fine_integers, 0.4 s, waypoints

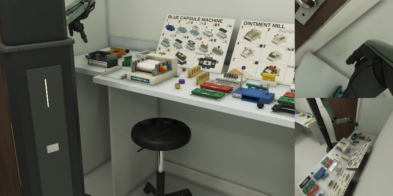R 457 -406 159, 17 -20 -97, 97 20 13, 81, tips 20 -12 148, 20 124 149, 8 52 90, -14 49 79. Base. Camera -1432 378 533, 78 -52 -35, -55 -83 -1
45700,-40599,15892,18393,22187,-654,8056,1983,-1176,14791,1964,12356,14890,773,5223,8974,-1379,4854,7934,0,0,0

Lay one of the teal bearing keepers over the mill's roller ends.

52154,-40827,12585,19641,19531,-3710,7701,1995,-1020,14863,1965,12081,14980,776,5219,8964,-1381,4853,7944,-9,0,-1
